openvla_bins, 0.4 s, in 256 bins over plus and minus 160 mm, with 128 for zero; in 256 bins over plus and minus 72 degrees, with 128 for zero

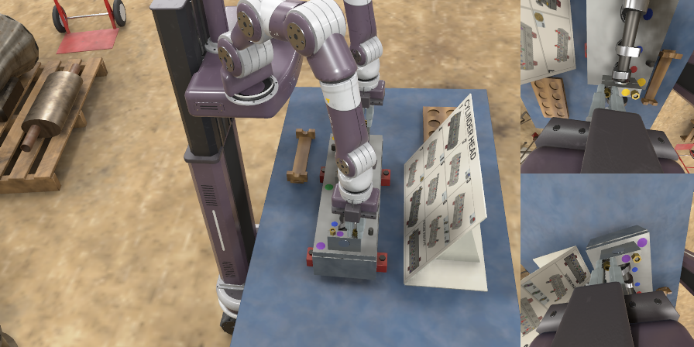R 215 128 1287, 12 71 69, -95 -12 29, 12. L 287 -144 1554, 12 71 69, -96 -10 27, 12. Base. Camera 1196, -12 -71 -69

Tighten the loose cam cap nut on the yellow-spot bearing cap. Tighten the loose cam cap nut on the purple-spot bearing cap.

128 128 128 140 193 191 17 128 128 128 139 193 192 17 128 128 128
